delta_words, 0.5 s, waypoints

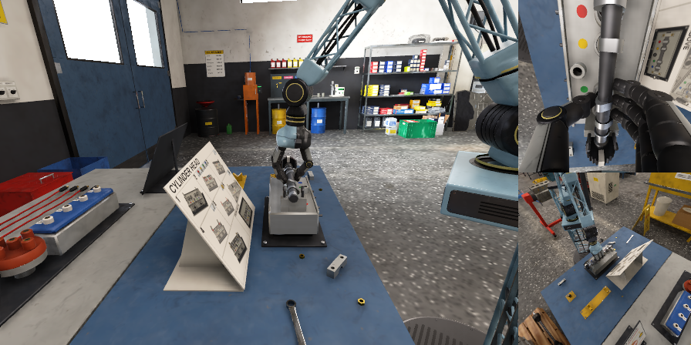R 97 317 869, -8 100 4, -100 -8 3, 22, tips 0 -24 176, 30 19 177, 0 21 179, -30 23 177. Base. Camera 465, -1 33 94, 100 3 0

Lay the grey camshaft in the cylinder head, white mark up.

R down 3 tipaway 0 close 15t500505498i500497499m500496498r500498499
